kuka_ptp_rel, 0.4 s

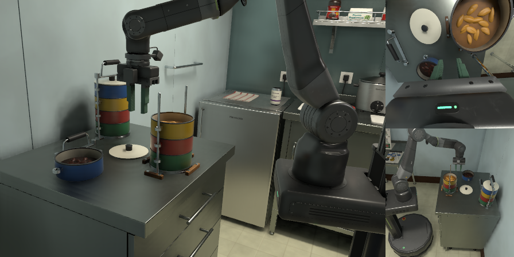R joints -16 35 73 0 72 -59, 592 82 187, 0 0 -100, -96 27 0, 32. Torso joints 502. Base. Camera 289 916 404, 16 -94 -29, -98 -18 6

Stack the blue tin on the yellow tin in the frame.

PTP_REL {A1 -3.78, A2 11.05, A3 -9.36, A4 0.28, A5 -1.50, A6 3.41}
